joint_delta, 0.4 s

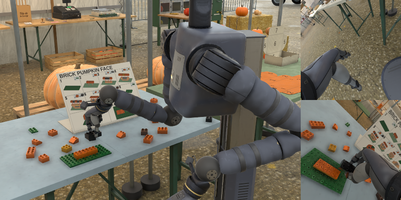R joints -4 10 -9 126 -26 -105 60, 403 -294 884, 0 0 -100, 51 -86 0, 15, tips 15 26 124, 15 66 125, 7 45 63, -10 43 56, -22 42 51. L joints -60 6 6 136 6 -43 6, 186 249 795, -6 -2 -100, -100 -6 6, 96, tips 15 12 123, 21 -106 124, 4 -106 125, -13 -107 122, -28 -104 102. Torso joints 768. Base. Camera 416 1112 1523, -17 -93 -34, -98 18 0

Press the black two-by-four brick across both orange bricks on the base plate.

R568446443411444489540486t504535486i507466484m500500500r500499500l500500500 L500499500500499500500500 B500500500
